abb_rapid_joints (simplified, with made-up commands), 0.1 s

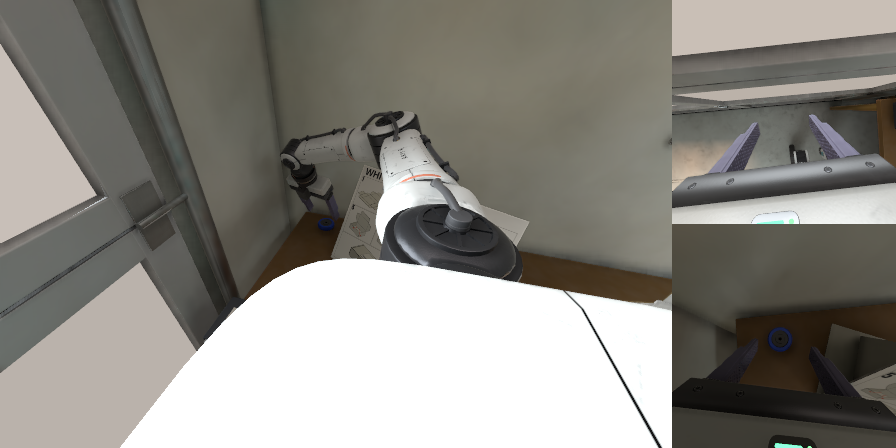R joints 92 84 -116 62 76 -69 93, 318 -780 89, -13 -39 -91, -95 31 1, 95. L joints 113 48 -88 114 100 -96 68, 438 190 337, 24 0 -97, 0 -100 0, 92. Torso joints 388. Base. Head -76 37. Camera 92 -84 591, 20 -77 -61, -97 -25 0
T_ROB_R: MoveAbsJ [92.3,83.7,-115.9,61.9,75.8,-69.4,93.4], v10, fine, tool0;
T_ROB_R: g_MoveTo 95.4;
T_ROB_L: MoveAbsJ [113.5,47.6,-87.6,114.2,99.8,-96.1,67.5], v10, fine, tool0;
T_ROB_L: g_MoveTo 91.9;
Set_torso [388.4];
Set_base [0.0,0.0,0.0];
Set_head [-75.5,37.3];

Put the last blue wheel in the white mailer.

T_ROB_R: MoveAbsJ [90.3,80.9,-116.4,55.3,78.8,-67.7,92.4], v300, fine, tool0;
T_ROB_L: MoveAbsJ [113.5,47.6,-87.6,114.2,99.8,-96.2,67.6], v10, fine, tool0;
Set_head [-75.4,37.4];
